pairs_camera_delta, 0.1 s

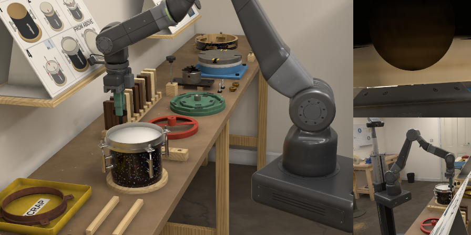R -167 -20 1740, 3 93 36, 28 -35 89, 5. Base. Camera 1618, -3 -93 -36

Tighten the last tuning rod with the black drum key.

position x=-1 y=+0 z=+1 rotation rx=+0.2 ry=+7.9 rz=+2.9 grip=-5
